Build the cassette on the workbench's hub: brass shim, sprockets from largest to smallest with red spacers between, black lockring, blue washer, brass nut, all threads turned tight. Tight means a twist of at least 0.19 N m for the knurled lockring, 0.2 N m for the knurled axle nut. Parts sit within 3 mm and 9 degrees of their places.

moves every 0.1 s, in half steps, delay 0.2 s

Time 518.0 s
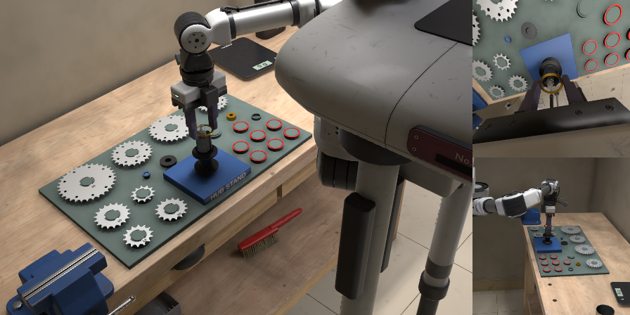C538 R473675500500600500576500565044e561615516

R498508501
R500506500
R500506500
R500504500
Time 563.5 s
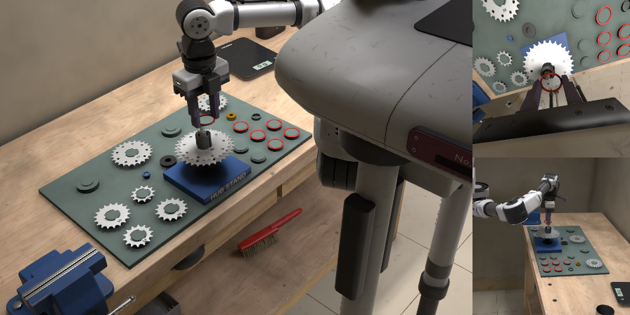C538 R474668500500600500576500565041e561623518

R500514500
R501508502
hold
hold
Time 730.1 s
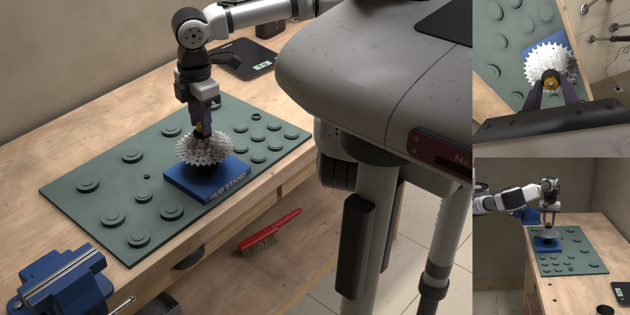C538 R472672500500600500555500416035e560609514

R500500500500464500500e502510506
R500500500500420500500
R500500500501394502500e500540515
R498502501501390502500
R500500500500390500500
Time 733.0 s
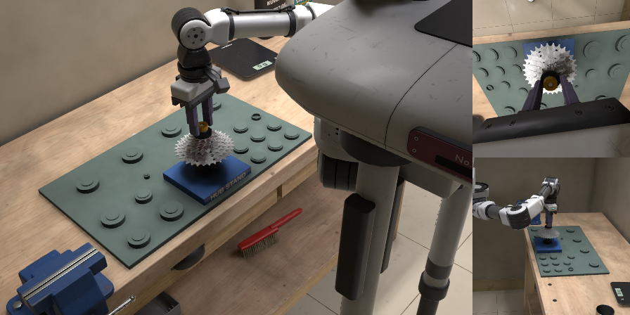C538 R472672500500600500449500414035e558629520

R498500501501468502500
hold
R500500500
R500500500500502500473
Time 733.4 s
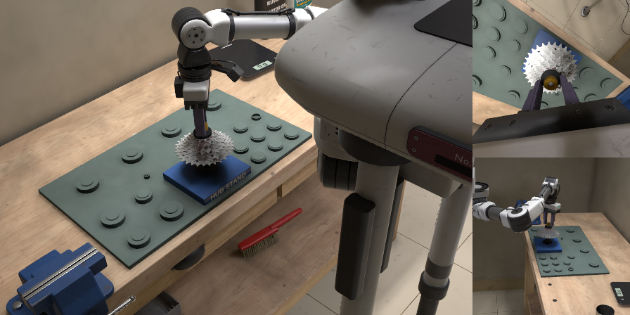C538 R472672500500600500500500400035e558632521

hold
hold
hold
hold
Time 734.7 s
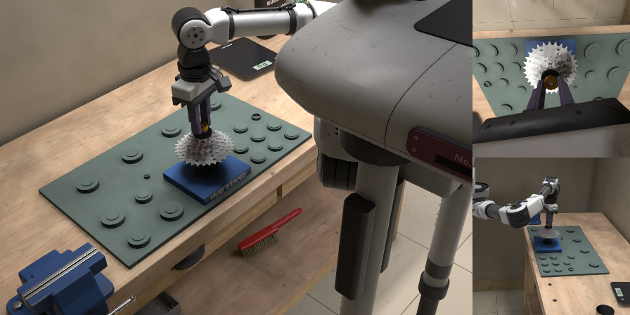C538 R472672500500600501437500422025e559626519

R498500496498612501500e505458487
R498500496498612501500
R498500496497612499500e500482494
R498500496497610499500
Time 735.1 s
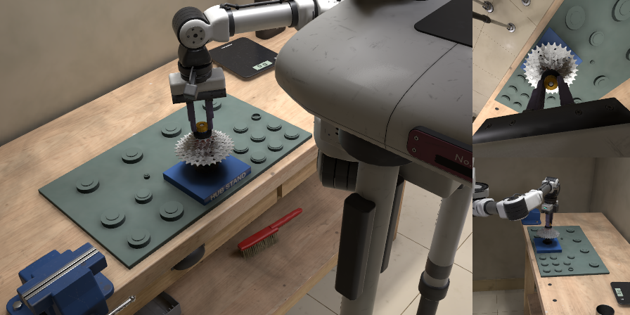C538 R472672501500600501400500503024e561615516

R496500495498610501500e497496499
R496500495498612501500e497506503
R495500498498612501500
R495500498498612501500e496504502
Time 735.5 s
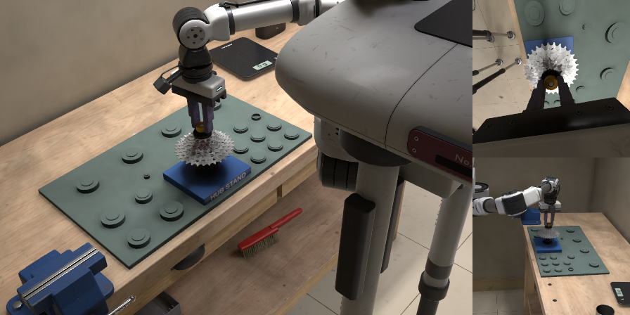C538 R472672500500600501426500568024e561614515

R495500498498612501500
R495500498498612501500e498512505
R493500499498612501500
R494500500498612501500e499506503
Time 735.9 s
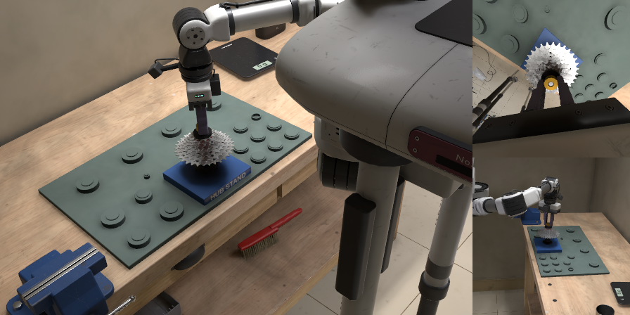C538 R472672500501600500499500600024e561614515

R494500500501612502500e500502500
R494500500501612502500e500500500
R494500502501612502500e498502501
R494500502500612500500
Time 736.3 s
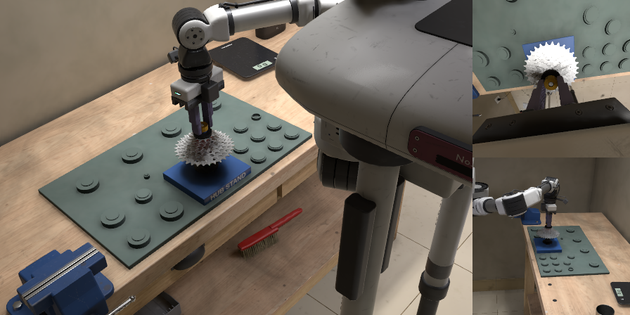C538 R472672500501600500572499569024e560615516

R496500502500612500500e498502501
R496500502500612500500
R497500503500612500500e500510504
R499500503500612500500
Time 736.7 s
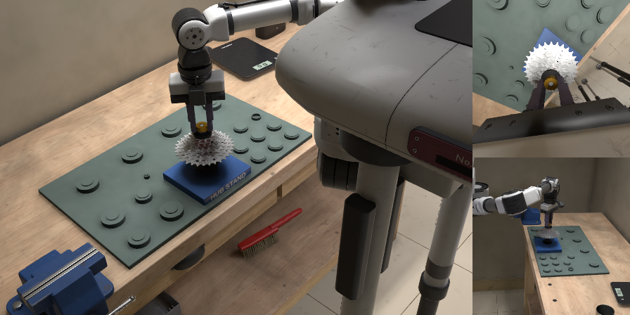C538 R472672500501600500600500495024e560614516

R499500503500608500500
R499500503500574500500
R499500503500532500500
hold
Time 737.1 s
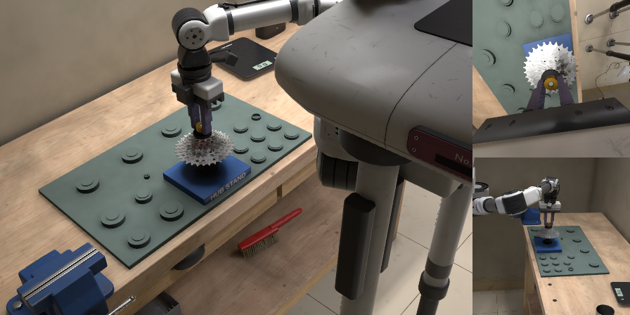C538 R472672500500600500565500424024e560613515

hold
R500500500500498500511
hold
hold
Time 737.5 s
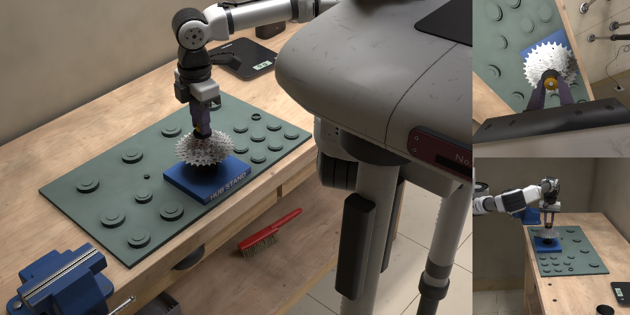C538 R472672500500600500554500416024e560611515

R501500502500500500500
R500500500500498500500
R500500500500464500500
R500500500500420500500
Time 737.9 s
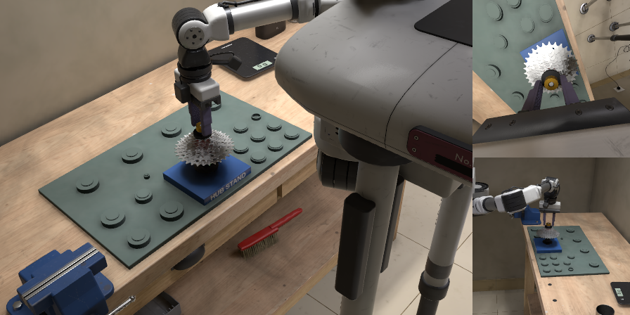C538 R472672500500600500554500416035e561611515

R500500500500394500500e497540514
R500502500501388502500
R500500500501390502500e494538511
R500500500502390499500
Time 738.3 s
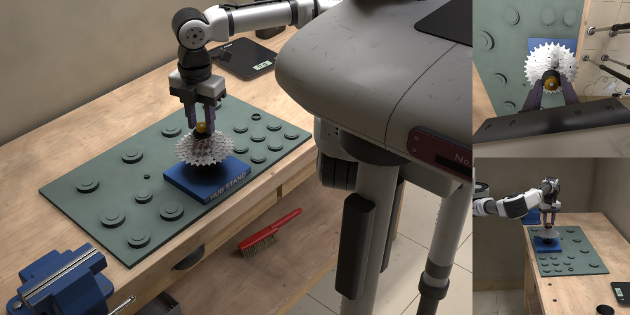C538 R472672500500600500592500460035e560617517

R500500500502388499500e491534510
R500502500500388500500
R500500500500390500500e492532508
R500500500500390500500e493514503
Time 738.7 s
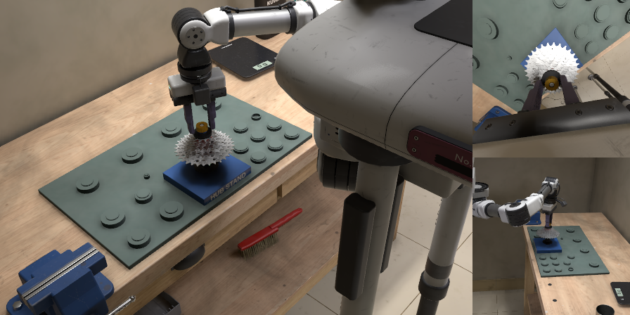C538 R472672500500600500592500539035e559625519

R500500500503388501500e499494498
R500500500503388501500e500502500
R500500500500388500500e498502501
R500500500500390500500e502494499
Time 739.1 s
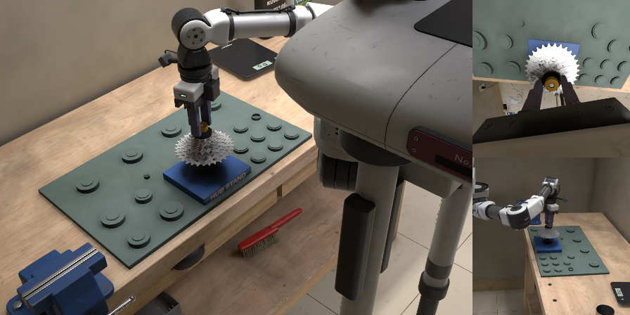C538 R472672500500600501534500594035e558629520

R500500500500390500500e498502501
R500500500501388502500e499496498
R498500501501388502500e499494498
R500500500503390501500
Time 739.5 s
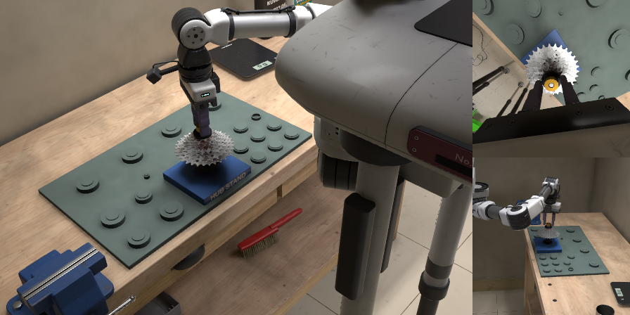C538 R472672500500600500455500589035e558629520

R500500500502390499500e498500501
R500502500500388500500e501488497
R500500500500388500500
R500500500501388502500e500502500
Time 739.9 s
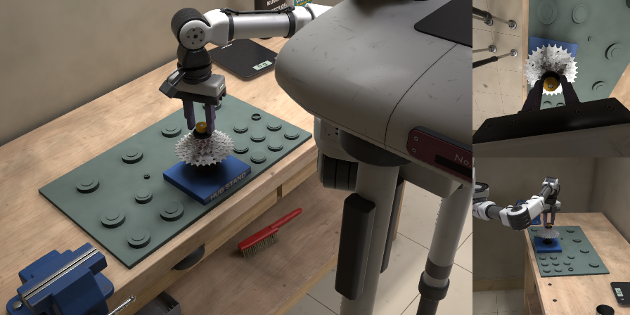C538 R472672500500600500402500518035e558629520

R500500500501390502500e504494498
R502500499503390501500e500502500
R500500500501388502500e504494498
R500500500500388500500e497496499
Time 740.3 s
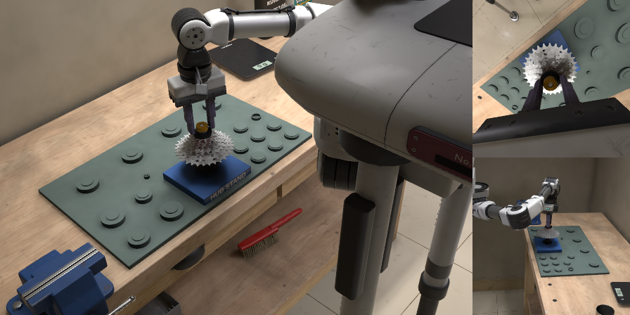C538 R472672500500600500414500450035e558629520

R501500502500390500500e499512503
R500500500501392502500
R500500500501426502500
R500500500500468500500
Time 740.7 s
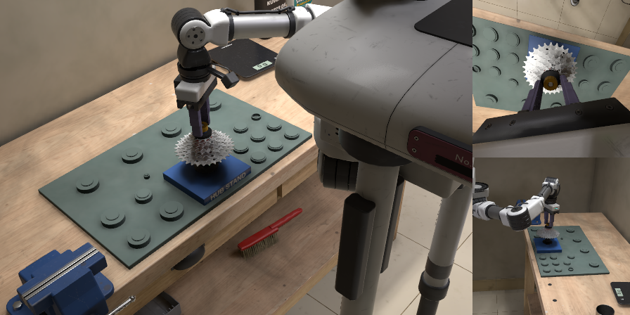C538 R472672500500600500487500401035e558632521

hold
hold
R500500500500502500473
hold
hold
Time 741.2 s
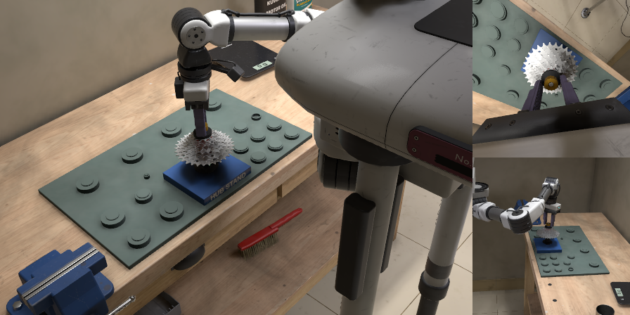C538 R472672500500600500501500400035e557634521

hold
hold
hold
R500500500500502500500
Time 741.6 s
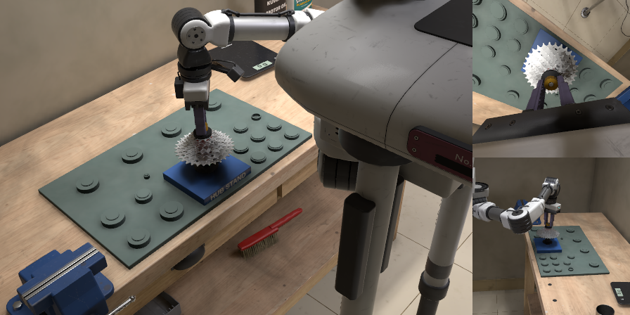C538 R472672500500600500501500400025e557634521

R500500500500536500500e503484497
R500500500500580500500
R500500500500604500500e506468493
R499500498499610498500
R499500498499612498500e503462492
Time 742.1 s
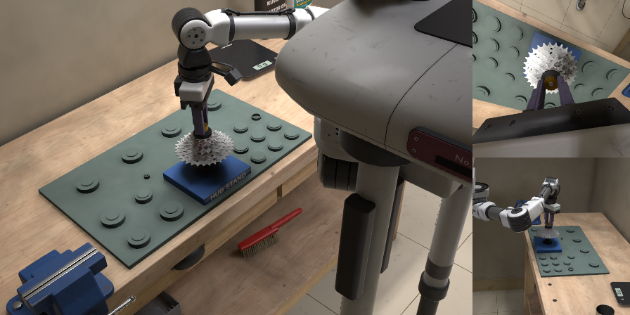C538 R472672500500600500473500404025e558631520

R499500498499612498500e507460491
R499500498500610500500e506460489
R499500498497610499500e506462489
R499500498497612499500
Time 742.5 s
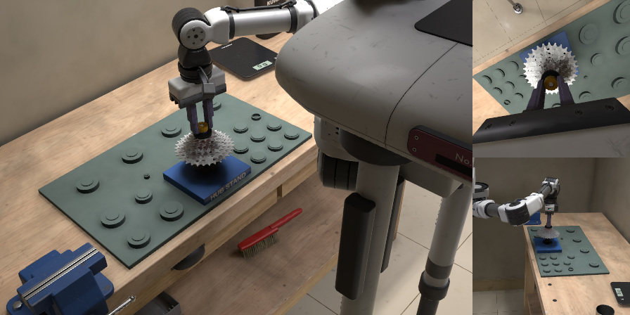C538 R472672500500600500411500454025e559623519

R497500497500612500500e501458487
R497500497500610500500e500480494
R497500497498610501500
R497500497498610501500e500498500
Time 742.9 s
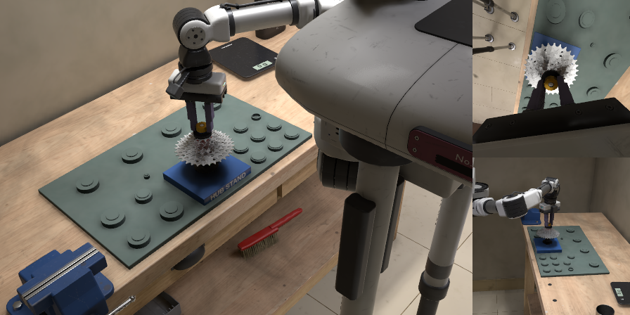C538 R472672500500600500406500533025e561615516

R497500497498612501500e496504502
R497500497498612501500e497508503
R496500500498610501500e497510503
R496500500498610501500
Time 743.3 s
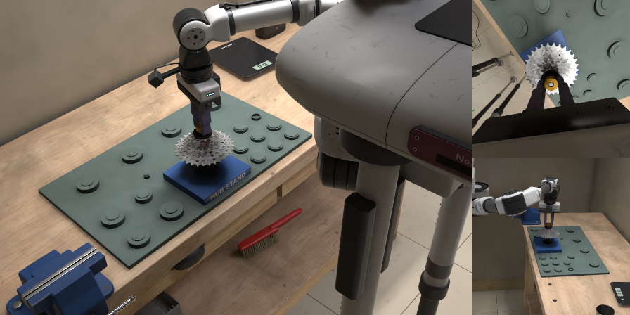C538 R472672500500600501459499591025e561614516

R496500500498612501500e497508503
R496500500498612501500
R496500500498610501500e499506503
R496500500498610501500
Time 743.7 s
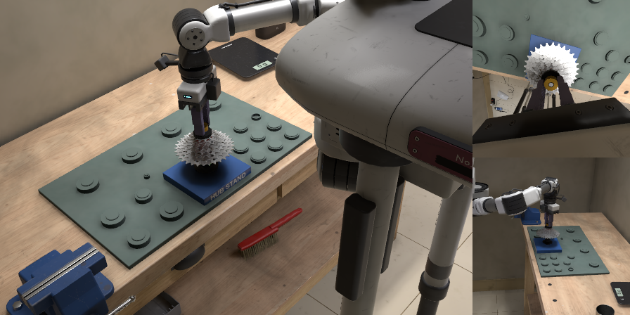C538 R472672500501600501539499592025e560614516

R496500500498612501500e500500500
R496500502499612503500e501506502
R496500502501612502500e502510504
R496500502500612500500e497508503
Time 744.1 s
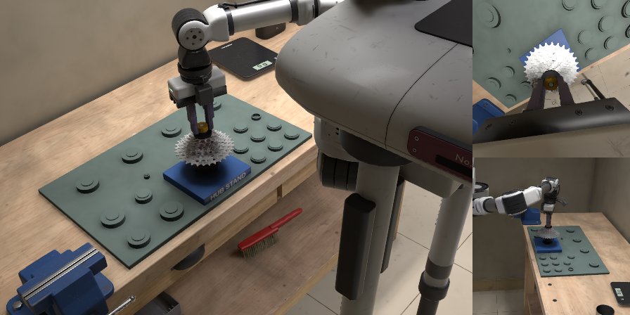C538 R472672500501600500594499535024e560614515

R498500501500610500500
R498500501500610500500
R498500501500608500500
R498500501500576500500e499470487
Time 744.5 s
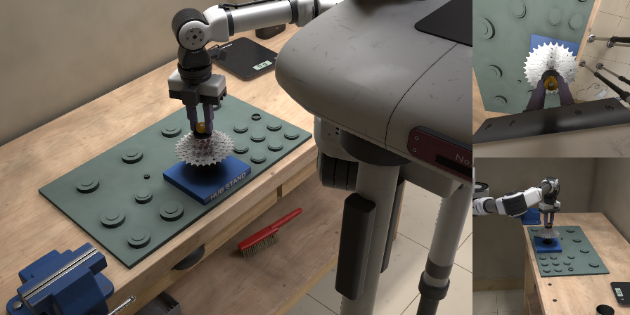C538 R472672500500600500590500456024e560614516

R498500501500532500500
hold
hold
R498500501500498500511
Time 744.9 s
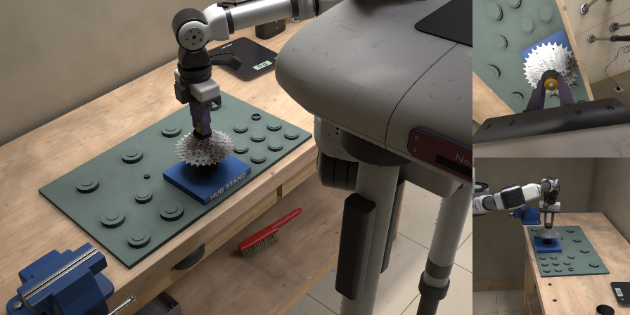C538 R472672500500600500554500416024e560608513

hold
hold
hold
R502500499500484500500
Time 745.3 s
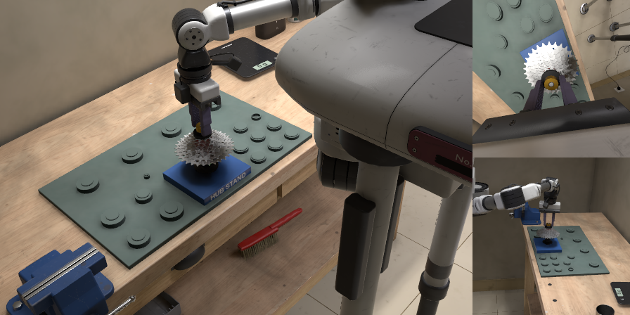C538 R472672500500600500554500416035e560608513

R502500499500442500500
R500500500500406500500e500538515
R498502501500390500500
R500500500501388502500e497540514
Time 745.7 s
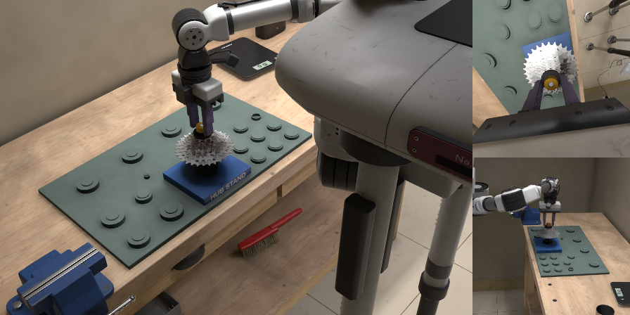C538 R472672500500600500575500434035e560611514

R500500500501390502500
R500500500500390500500e494536511
R500502500502388499500
R500500500502388499500
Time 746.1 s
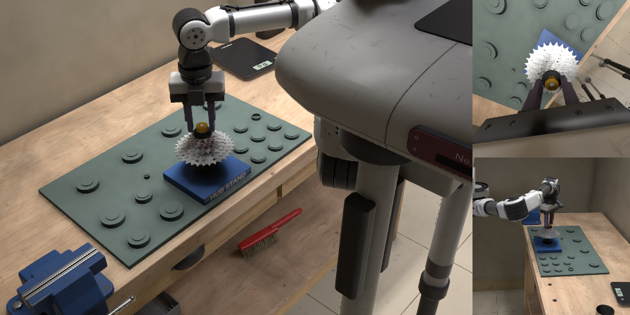C538 R472672500499600500600501509035e560620518

R500500500500390500500e495532509
R500500500500390500500
R500500500501390502500e495522504
R500500500501390502500e499496498
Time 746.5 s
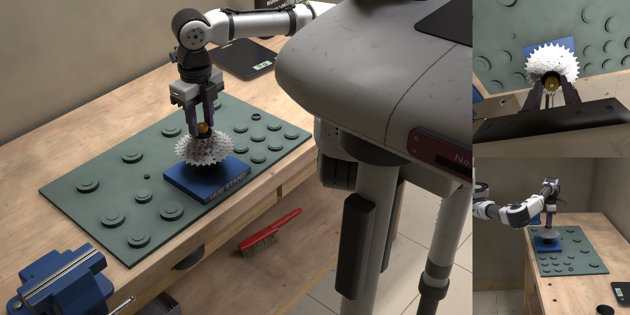C538 R472672500500600500562500579035e559628520

R500500500502390499500e500496500
R500500500502388499500e500494500
R500500500500388500500e502494499
R500500500500390500500e501506502
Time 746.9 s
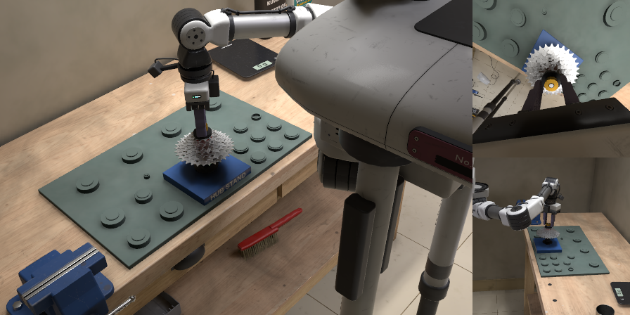C538 R472672500500600500475500597035e558629520

R500500500501390502500e500502500
R500500500501388502500e504494498
R500500500503388501500
R500500500503390501500e500502500
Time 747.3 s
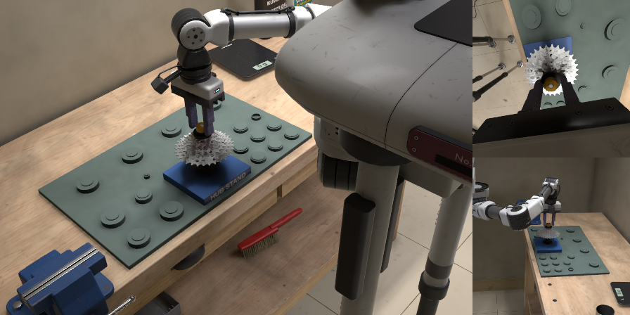C538 R472672500500600500418500557035e558630520

R500502500500390500500e501488497
R500500500500390500500
R500500500501388502500e496504500
R500500500501388502500e501492497
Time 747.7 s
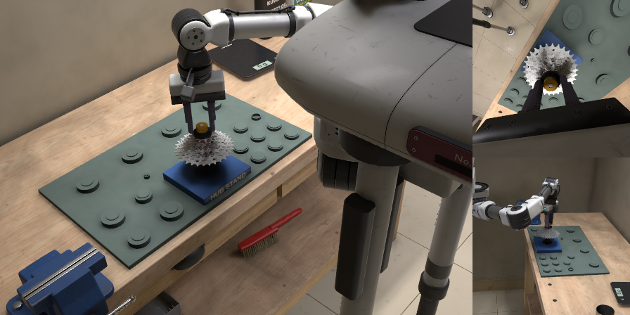C538 R472673500500600500402500479035e558629520

R502500499502390499500e500498500
R500500500502390499500
R498500501500390500500e490532506
R500500500500406500500
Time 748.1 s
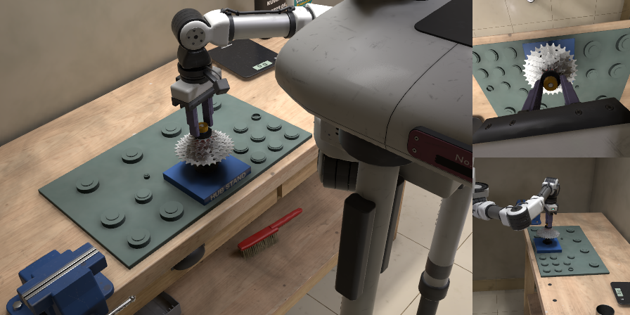C538 R472672500500600500448501414035e558630520

R500500500501448502500
R500500500
R500500500500498500500
hold
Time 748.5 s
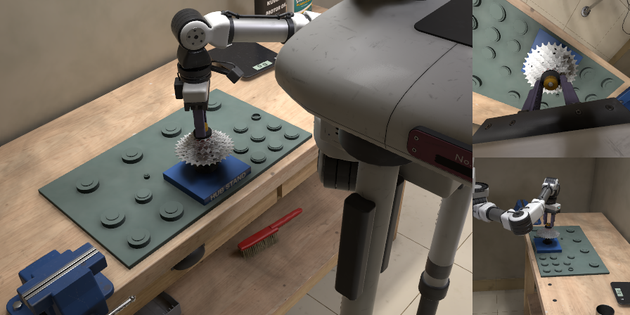C538 R472672500500600500499500400035e556635521

hold
R500500500500500500473
hold
hold
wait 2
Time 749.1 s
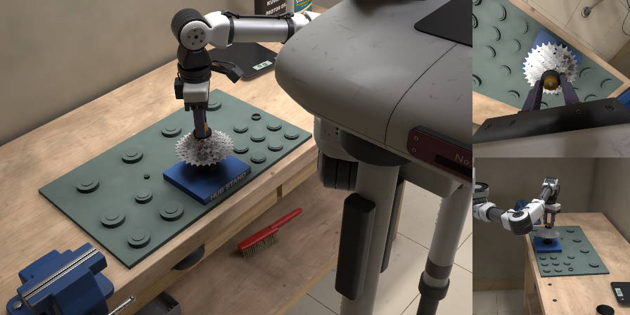C538 R472672500500600500500500400035e556635521

hold
R500500500500518500500
R500500500498560501500e505480496
R500500500497596499500
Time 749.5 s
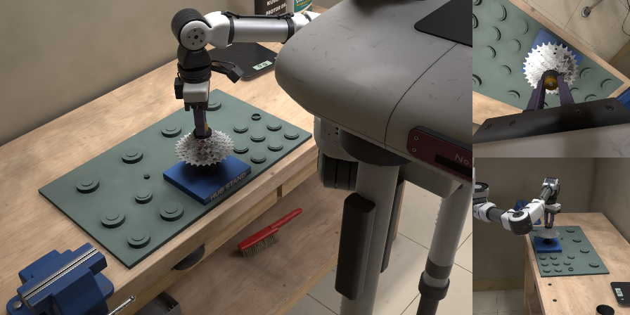C538 R472672500500600501500501400025e556635521

R500500500497610499500e508468494
R499500498498612501500
R499500498498612501500e510464492
R499500498498612501500
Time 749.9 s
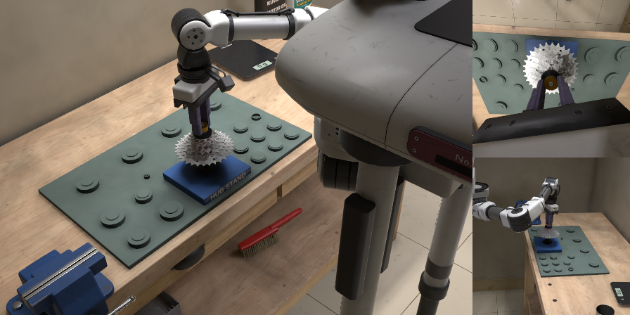C538 R472672500500600500444500417025e558630520

R499500498498614501500e509464490
R498500496498614501500
R498500496498612501500e504460488
R498500496498612501500
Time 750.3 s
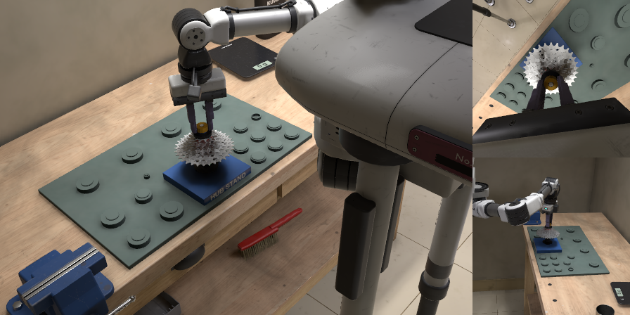C538 R472672501500600501401500485025e560623518

R497500497498612501500
R497500497498612501500e498490496
R497502497498612501500
R495502498498612501500e496504502
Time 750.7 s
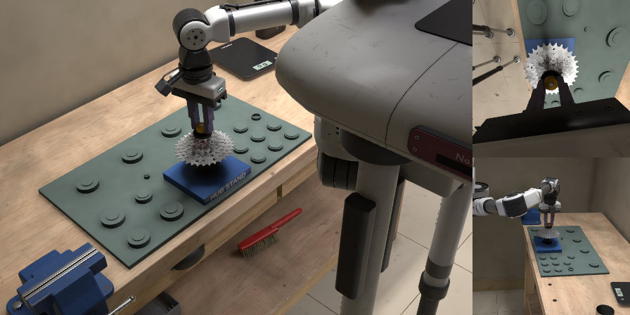C538 R472672500500600501422500563025e561615516

R495502498498612501500
R495502498498612501500e496504502
R496502500498614501500e499506503
R496502500498614501500
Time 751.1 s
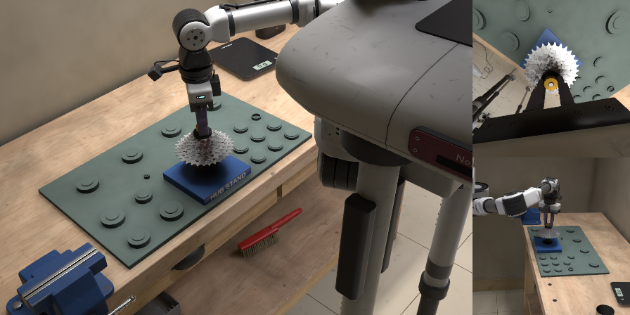C538 R472673500501600501494499600025e560614516

R496502500498612501500e501504502
R494502500499612503500e501506502
R496502502499612503500e500514504
R496502502499612503500
